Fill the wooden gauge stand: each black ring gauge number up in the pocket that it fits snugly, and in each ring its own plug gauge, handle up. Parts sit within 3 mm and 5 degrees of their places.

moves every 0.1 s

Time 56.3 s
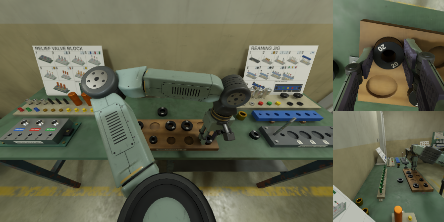C546 R545606315500600500401500485043e454547320 E500546

R500504500500517500500
R499505500500518500500
R500503500500512500500
R500501500
hold
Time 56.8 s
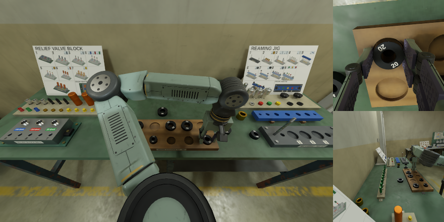C546 R545607315500600500400500508043e455551322 E500546

hold
R500502500500500500510
R500502500500500500509
hold
hold
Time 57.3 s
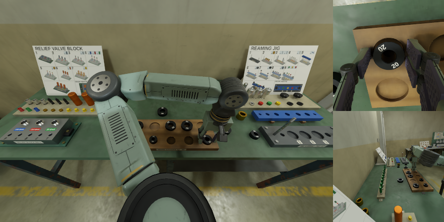C546 R545607315500600500400500508052e455551322 E500546

hold
hold
R500491500
R502481500500501500506
R513476502500503500500
R526480503500506500500
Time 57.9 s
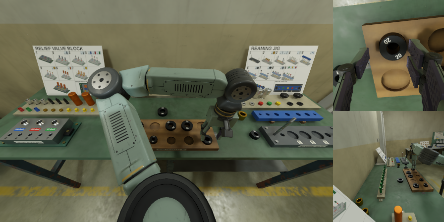C546 R548600315500600500401500510058e457548322 E500546

R539490505500509500500
R548498507500510500500
R552503507500511500500
R553504507501512500500
R553504507501513500500
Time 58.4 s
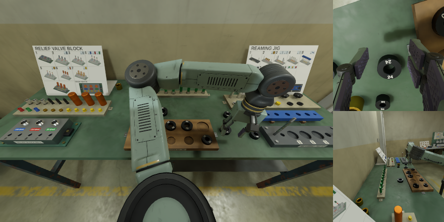C546 R572600319499600500404499529058e481546331 E500546

R553504508500513499500
R552505508500512499500
R550506507501512499500
R546507506501512499500
R539508505500511499500
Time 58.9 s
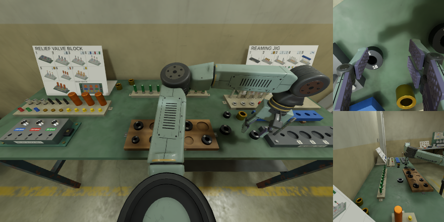C546 R597602322499600500413499549058e507549334 E500546

R528507505500509499500
R520505503501507499500
R511503502501504499500
R504501501
hold
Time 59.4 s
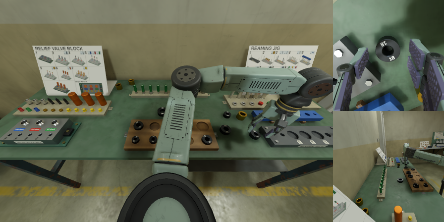C546 R605604324500600500418500557058e516552334 E500546

hold
R502507501
R503513502
R502516502
R500513501500500500473
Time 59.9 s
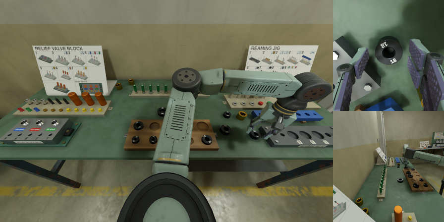C546 R605609324500600500418500557058e516554334 E500546

R500509500
R500504500
hold
hold
hold
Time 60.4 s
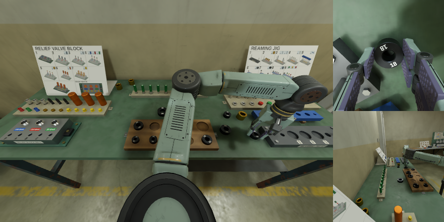C546 R605611324500600500417500556040e516555335 E500546

hold
hold
R498489500500499500500
R493478499500498500500
R479471498500496500500
R463475496500494500500
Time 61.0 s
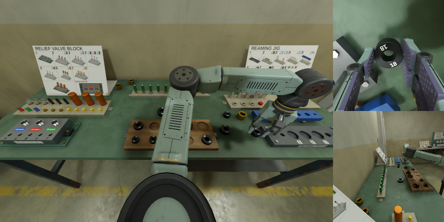C546 R602604324500600500416500554040e512551334 E500546

R451481495500493500500
R444487494499492500500e445489498
R442493494499492501500
R441495494499492501500
R439497493499491501500
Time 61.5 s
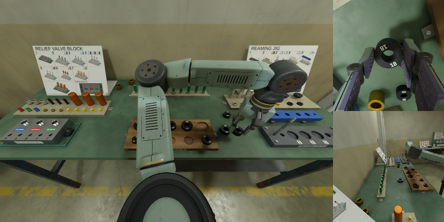C546 R574598321501600501409500542040e485547332 E500546

R439497493499491501500
R440498493499491501500
R441497494500491501500
R440497494500491501500
R441498493499492501500
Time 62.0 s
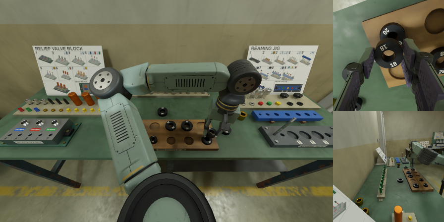C546 R544596317501600501404500527040e455549321 E500546

R446501494499493501500
R455505495499494501500e457512469
R471511497499496501500
R485515499
R495511500500499500500
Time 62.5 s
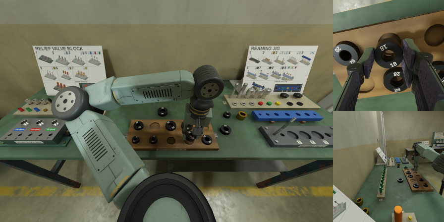C546 R525600314500600500402500519040e436556309 E500546

hold
R500500499
hold
R500501500
R500506501
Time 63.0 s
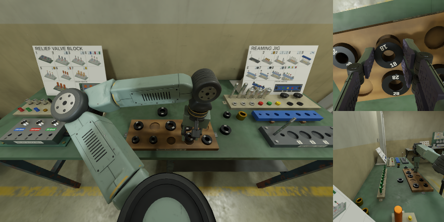C546 R525601314500600500402500518040e436556308 E500546

R501511500
R501511500500499500500
R500507500500497500500
R499504500500492500500
R499503500500486500500
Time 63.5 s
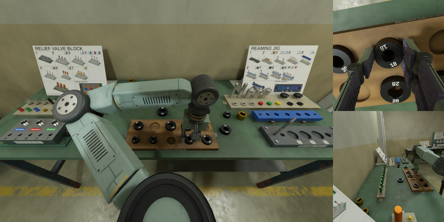C546 R525606314500600500401500513040e435558308 E500546

R500504500500482500500
R500505500500482500500
R500504500500488500500
hold
hold
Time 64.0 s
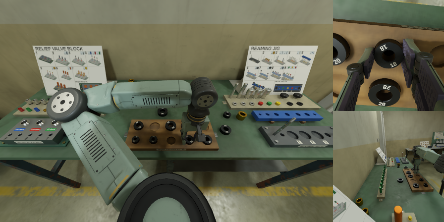C546 R525607314500600500401500490040e435555307 E500546

R500502500500500500510
R500502500500500500509
hold
hold
hold
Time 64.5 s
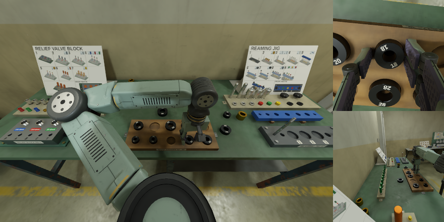C546 R525607314500600500401500490049e435555307 E500546

hold
R500491500
R502481501500501500518
R512477504
R525480508500502500500
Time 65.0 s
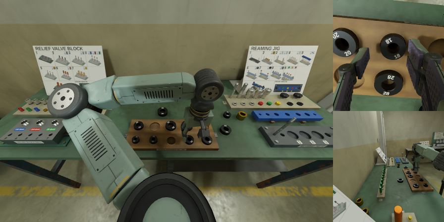C546 R528600316500600500400500491059e437552308 E500546

R538489513
R546499515500502500500
R550504517500502500500
R551504517500503500500
R551504517
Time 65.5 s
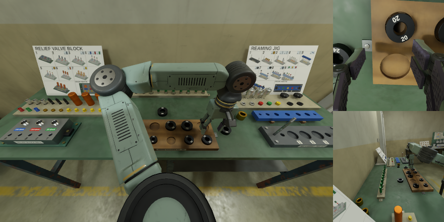C546 R551600324499600499400499495067e459547323 E500546

R550506517501503499500
R544508515
R538509512501502499500
R528508509501502499500
R520507507
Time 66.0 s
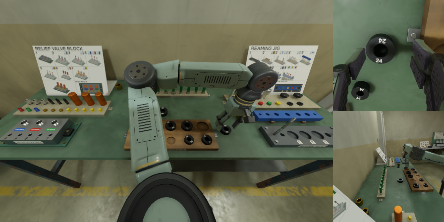C546 R570604330499600500400499498067e479547331 E500546

R510504504500501499500
hold
hold
hold
R501507501
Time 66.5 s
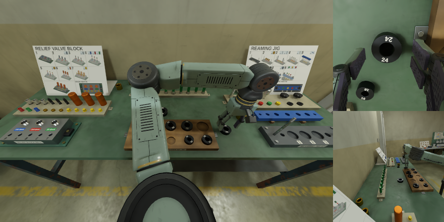C546 R572604331500600500400500499067e482548332 E500546

R503514502
R502516501
R501513500500500500473
R500508500
R500504500
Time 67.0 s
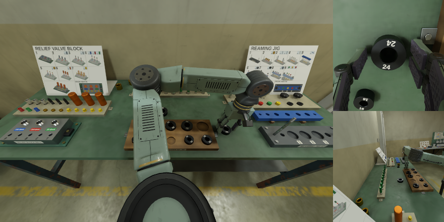C546 R573611331500600500400500499059e482551333 E500546

hold
hold
hold
hold
hold
R498490500
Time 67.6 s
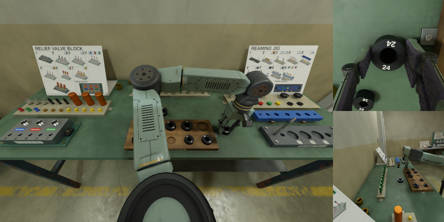C546 R573611331500600500400500499049e482551333 E500546

R494479500500501500500e494488495
R481473501500502500500e481485491
R466474501500502500500e468488487
R454479502500503500500e455496484
R447485503500503500500
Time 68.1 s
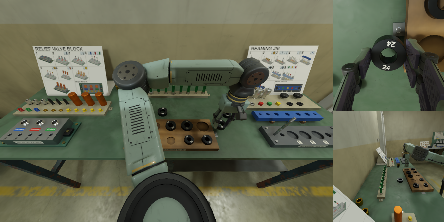C546 R560600331501600500400501502049e470546328 E500546

R444492503500503501500
R443496502500503501500
R442497502500504501500
R442497502499504501500
R442497503499504501500
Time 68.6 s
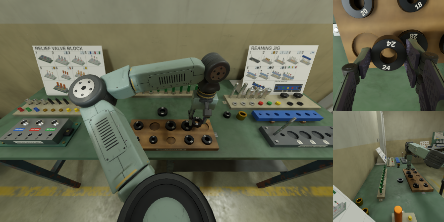C546 R531597332501600500400501508049e444551314 E500546

R444497503500503501500e457504460
R442497503500503501500e458496452
R443497502500503501500e464499453
R443497502500504500500e468497449
R444498502500503500500e472499450
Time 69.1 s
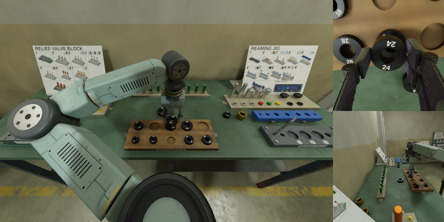C546 R502596333501600500401501514049e424553291 E500546

R450501502500503501500e479499457
R458505502e485497463
R474511501500502501500e492497476
R487514500e495502488
R497511500e498504498
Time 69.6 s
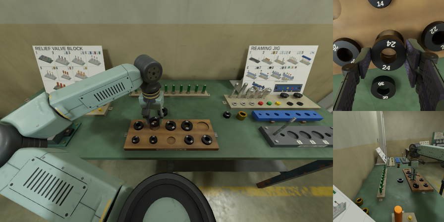C546 R485600333500600500402500518049e417553275 E500546

Re500501500
hold
hold
R500505500
R500510500
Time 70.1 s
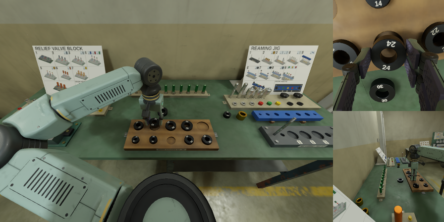C546 R485602333500600501402500518049e417554275 E500546

R500511500500499500500
R500507500500497500500
R500505500500492500500
R499503500500486500500
R499504500500482500500
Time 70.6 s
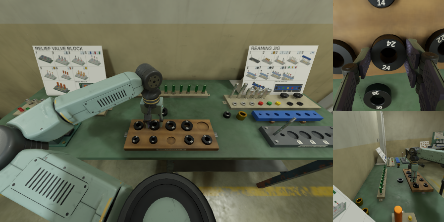C546 R484606334500600500400500507049e417555275 E500546

R500505500500482500500
R500503500500488500500
hold
hold
R500501500500500500510
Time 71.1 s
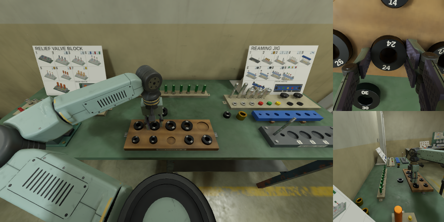C546 R484607333500600500401500490049e417553274 E500546

hold
hold
hold
hold
hold
R500490500
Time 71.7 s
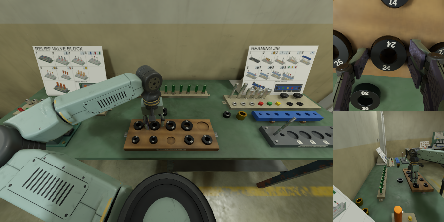C546 R484608333500600500401500490059e417553274 E500546

R501481502500501500517
R505478513
R509484526500502500500
R513495538500503500500
R515505545500504500500
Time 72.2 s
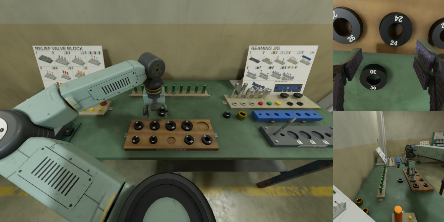C546 R487600343500600500400500493076e421550283 E500546

R514510543500504500500e519501537
R512510537500503500500
R509507528501503500500
R507506520
R504503511
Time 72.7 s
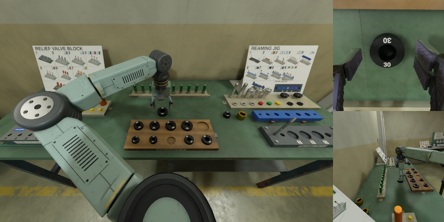C546 R493604360500600499400500498076e429551297 E500546

R501501504
hold
hold
R500508501
R499514501500501500500
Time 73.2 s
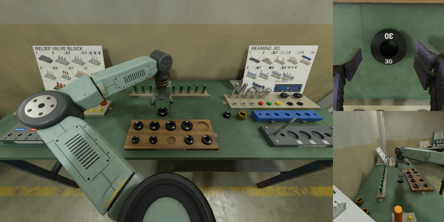C546 R493605361500600500400500498076e429552298 E500546

R500517500
R500513500500500500473
R500509500
hold
R500501500
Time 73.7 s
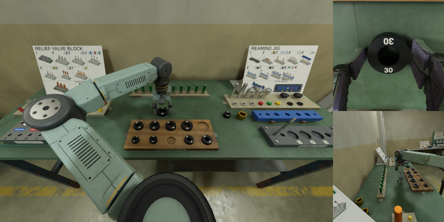C546 R493611361500600500400500499062e428555298 E500546

hold
hold
R501491499500499500490
R504481498500499500490
R514474493500498500500
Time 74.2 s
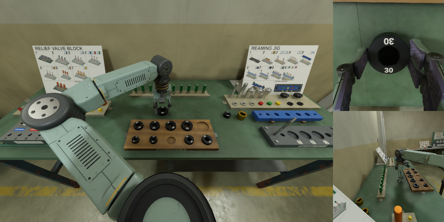C546 R494608361500600500400500498058e429553298 E500546

R525474487500497500500
R536478480500496500500
R542483477500496500500
R546489475500496500500
R546494475500496499500
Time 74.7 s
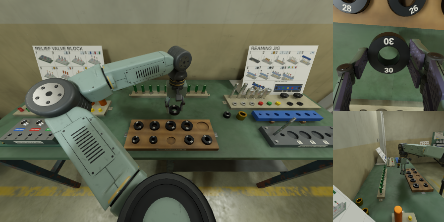C546 R512598351499600500400499491058e436545303 E500546

R545495475500495499500e520500521
R545495476500495499500e524502524
R546496475499496500500
R545497475499496500500e530497523
R539500479500496500500e527507524
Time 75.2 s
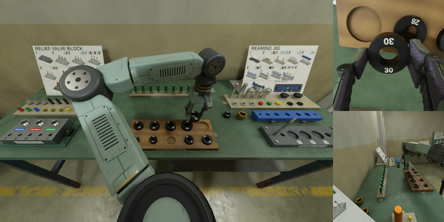C546 R535596339499600500401499483058e449543315 E500546

R531505483500497499500
R519511490500498499500
R510514495
R503509499
R500503500
